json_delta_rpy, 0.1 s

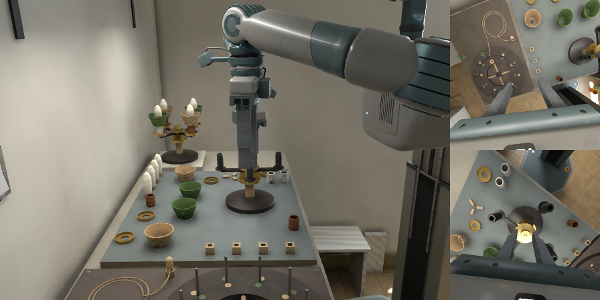R 518 -35 157, 0 0 -100, -26 97 0, 40. L 595 300 294, 0 0 -100, -36 -93 0, 70. Base. Camera 760 1056 564, -15 -94 -31, -99 16 -3

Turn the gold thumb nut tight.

{"right": {"position": {"x": -0.5, "y": 0.1, "z": 0.2}, "rotation": {"roll": 0.0, "pitch": 0.0, "yaw": 0.2}, "grip": 0.00}}
